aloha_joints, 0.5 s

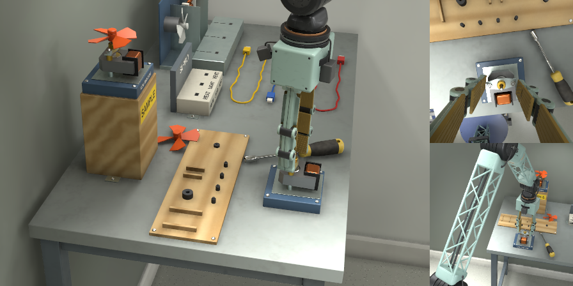R joints 22 33 112 0 36 -7, 676 -265 103, 0 0 -100, -26 -96 0, 65. Torso joints 145. Camera 623 938 841, 15 -84 -52, -98 -19 2
[0.389, 0.568, 1.950, -0.002, 0.623, -0.120, 0.37, 0.145]

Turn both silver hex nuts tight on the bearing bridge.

[0.389, 0.567, 1.951, 0.000, 0.622, -0.646, 0.30, 0.145]
